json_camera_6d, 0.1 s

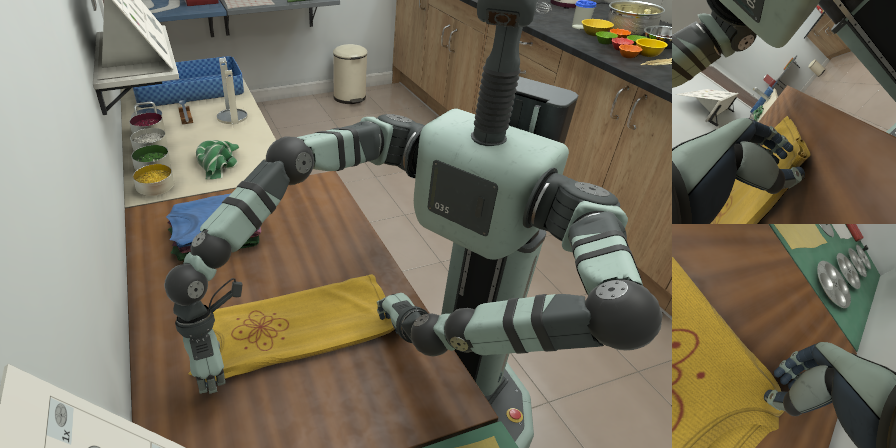R -227 278 976, -10 58 81, 33 79 -52, 19, tips 12 24 104, 18 55 105, 3 55 105, -11 56 102. L 124 201 1076, -11 55 83, 32 81 -49, 23, tips 13 -22 104, 18 -57 105, 4 -57 105, -11 -58 102. Base. Camera 835, 0 -80 -60
{"right": {"position": [-0.227, 0.278, 0.976], "rotation": [0.940, -0.213, 0.267, 0.326, 0.789, -0.521], "gripper": 0.019, "thumb": [0.012, 0.024, 0.104], "index": [0.018, 0.055, 0.105], "middle": [0.003, 0.055, 0.105], "ring": [-0.011, 0.056, 0.102]}, "left": {"position": [0.124, 0.201, 1.076], "rotation": [0.942, -0.213, 0.260, 0.319, 0.811, -0.491], "gripper": 0.023, "thumb": [0.013, -0.022, 0.104], "index": [0.018, -0.057, 0.105], "middle": [0.004, -0.057, 0.105], "ring": [-0.011, -0.058, 0.102]}, "base": [0.000, 0.000, 0.000]}

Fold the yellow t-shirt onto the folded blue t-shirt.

{"right": {"position": [-0.223, 0.275, 0.968], "rotation": [0.949, -0.191, 0.252, 0.305, 0.763, -0.570], "gripper": 0.026, "thumb": [0.012, 0.019, 0.104], "index": [0.018, 0.060, 0.105], "middle": [0.003, 0.060, 0.105], "ring": [-0.011, 0.060, 0.102]}, "left": {"position": [0.125, 0.200, 1.067], "rotation": [0.936, -0.225, 0.272, 0.340, 0.781, -0.524], "gripper": 0.028, "thumb": [0.013, -0.018, 0.104], "index": [0.018, -0.061, 0.105], "middle": [0.004, -0.061, 0.105], "ring": [-0.011, -0.062, 0.102]}, "base": [0.000, 0.000, 0.000]}
